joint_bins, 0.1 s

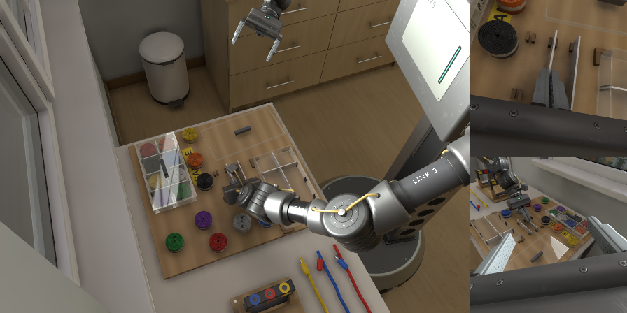R joints 46 81 -88 112 9 22 -138, 468 -330 1012, 54 79 -27, 83 -47 30, 110. L joints 58 14 -99 57 -24 11 -129, 578 3 764, 14 -68 -72, -98 -20 0, 3. Torso joints 820. Base. Camera 676 609 1852, -9 -54 -83, -99 16 0

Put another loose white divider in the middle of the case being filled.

128 128 128 128 128 128 128 255 128 128 128 128 128 128 128 0 128 128 128 128
